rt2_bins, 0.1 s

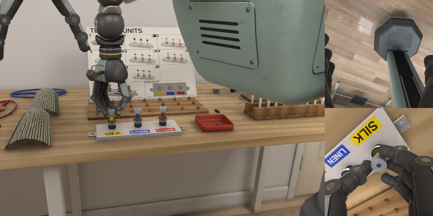R 529 31 70, -1 0 -100, 84 55 0, 16, tips 0 -17 145, 23 9 145, 0 17 148, -23 9 145. L 360 244 282, 0 0 -100, 0 -100 0, 126, tips 0 76 145, 23 -74 147, 0 -74 147, -23 -74 147. Base. Camera -178 380 356, 76 -56 -34, -59 -81 2

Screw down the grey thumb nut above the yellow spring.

0 128 128 128 127 128 123 221 128 128 128 128 128 128 128 128 128 128 129 128 128 128 128 128 128 128 0 128 128 128 128 128 128 128 128 128 128 128 128 128 128 128
